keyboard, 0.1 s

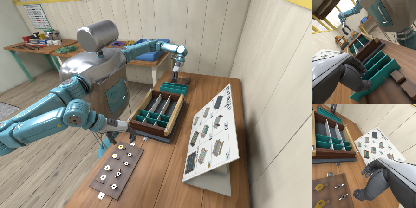R -173 488 377, 0 100 0, 97 0 22, 52, tips 15 13 124, 21 80 125, 4 80 125. L 116 574 1004, -4 100 -9, 37 10 92, 23, tips 15 -28 124, 21 -66 125, 5 -66 125. Base. Camera 660, -4 63 78, 100 7 0

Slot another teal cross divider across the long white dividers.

-
